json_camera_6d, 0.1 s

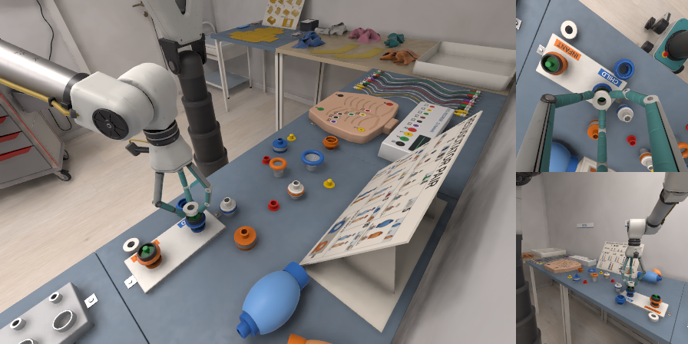R -163 86 592, 6 74 67, 65 -54 54, 33, tips 0 -23 199, 19 11 199, -20 12 199. Base. Camera 540, -6 -74 -67
{"arm": {"position": [-0.163, 0.086, 0.592], "rotation": [-0.758, -0.399, 0.515, 0.649, -0.536, 0.540], "gripper": 0.033, "thumb": [0.000, -0.023, 0.199], "index": [0.019, 0.011, 0.199], "middle": [-0.020, 0.012, 0.199]}, "base": [0.000, 0.000, 0.000]}

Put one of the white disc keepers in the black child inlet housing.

{"arm": {"position": [-0.162, 0.087, 0.594], "rotation": [-0.758, -0.400, 0.515, 0.649, -0.535, 0.540], "gripper": 0.018, "thumb": [0.000, -0.012, 0.196], "index": [0.004, 0.001, 0.194], "middle": [-0.005, 0.004, 0.194]}, "base": [0.000, 0.000, 0.000]}
